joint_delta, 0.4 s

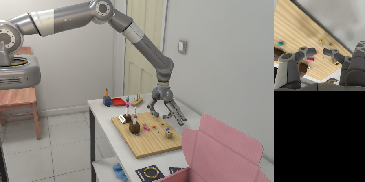R joints 1 68 -14 68 2 52 24, 733 -116 68, 1 -3 -100, 57 -82 3, 19, tips 0 -22 158, 30 122 160, 0 20 160, -30 124 157. Torso joints 852. Base. Camera 148 -997 602, 41 84 -35, 90 -42 5

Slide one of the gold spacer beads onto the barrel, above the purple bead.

R508544510435487513468501t500500500i500504497m500500500r500500500 B500500500
